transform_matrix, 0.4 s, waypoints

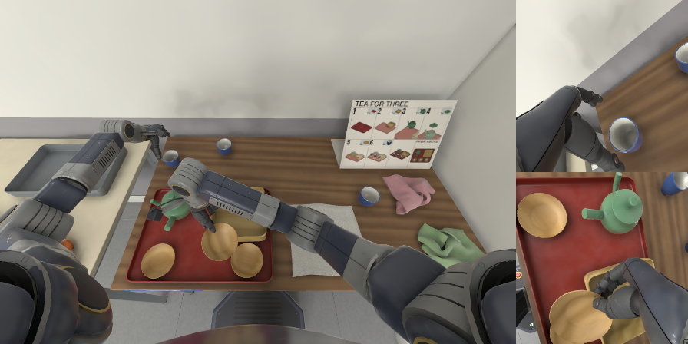R 314 145 142, -43 -38 -82, 62 54 -57, 0, tips 15 40 125, 23 54 125, 7 53 126, -10 43 56, -22 42 51. L 662 393 142, 8 0 -100, -100 1 -8, 96, tips 15 12 123, 24 -105 125, 6 -106 125, -10 -40 66, -21 -39 60. Base. Head 0 54. Camera 107 2 732, 58 0 -82, 0 -100 0
right matrix: -0.659 0.617 -0.429 0.314 0.752 0.538 -0.381 0.145 -0.004 -0.574 -0.819 0.142; gripper: 0.000; thumb: 0.015 0.040 0.125; index: 0.023 0.054 0.125; middle: 0.007 0.053 0.126; ring: -0.010 0.043 0.056; little: -0.022 0.042 0.051
left matrix: -0.009 -0.997 0.080 0.662 -1.000 0.009 -0.003 0.393 0.003 -0.080 -0.997 0.142; gripper: 0.096; thumb: 0.015 0.012 0.123; index: 0.024 -0.105 0.125; middle: 0.006 -0.106 0.125; ring: -0.010 -0.040 0.066; little: -0.021 -0.039 0.060
base: 0.000 0.000 0.000
head: -0.002 0.951

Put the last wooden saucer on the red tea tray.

right matrix: -0.656 0.620 -0.430 0.289 0.755 0.539 -0.375 0.207 -0.001 -0.571 -0.821 0.130; thumb: 0.015 0.054 0.121; index: 0.023 0.049 0.123; middle: 0.006 0.047 0.123
left matrix: -0.002 -0.996 0.090 0.662 -1.000 0.002 0.002 0.393 -0.003 -0.090 -0.996 0.142; gripper: 0.095; index: 0.024 -0.106 0.124; middle: 0.006 -0.105 0.125; ring: -0.010 -0.040 0.065
base: 0.001 0.000 0.000
head: -0.002 0.959
